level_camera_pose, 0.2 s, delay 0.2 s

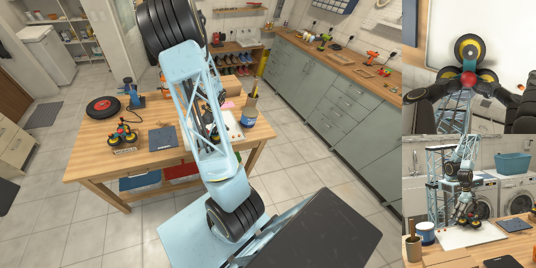R 48 734 637, -9 99 -5, 87 10 47, 28, tips 0 -27 158, 30 125 157, 0 25 160, -30 124 157. Camera 1709, 0 76 65, 100 0 0
R512684409491599495587510547028t500500500i500500500m500500500r500500500

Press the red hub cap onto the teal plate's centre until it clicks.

R512684409494600496587507549030t500499501i500501500m500504500
